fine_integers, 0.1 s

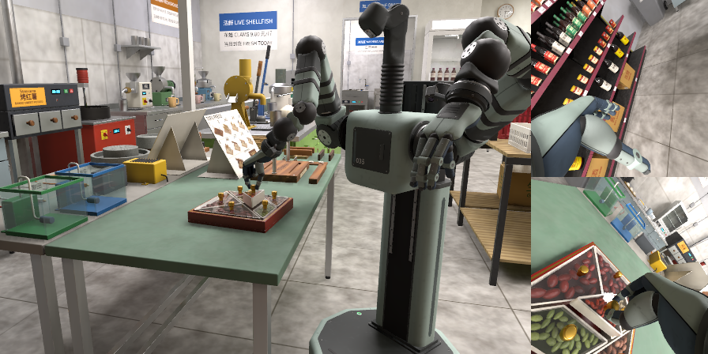R 420 -196 98, 1 -1 -100, 47 -88 1, 6, tips 13 27 104, 13 52 105, 6 38 53, -8 36 46. L 502 450 263, 1 -1 -100, -100 -8 -1, 81, tips 13 10 103, 18 -89 104, 3 -89 105, -11 -90 102. Base. Camera 1069 806 411, -55 -80 -23, -82 57 0
42020,-19634,9812,30376,7554,146,565,1285,2672,10434,1324,5159,10528,574,3834,5250,-849,3570,4650,50206,45045,26317,-23097,21260,-167,8060,1262,1029,10332,1775,-8900,10427,333,-8949,10526,-1056,-9013,10209,0,0,0

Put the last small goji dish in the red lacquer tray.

42021,-19573,9473,30412,7387,161,0,1349,3894,10096,1497,4020,10132,573,3836,5241,-847,3573,4642,50208,45026,26327,-23093,21257,-160,8060,1259,1028,10332,1776,-8900,10427,333,-8949,10526,-1057,-9013,10209,3,-6,2
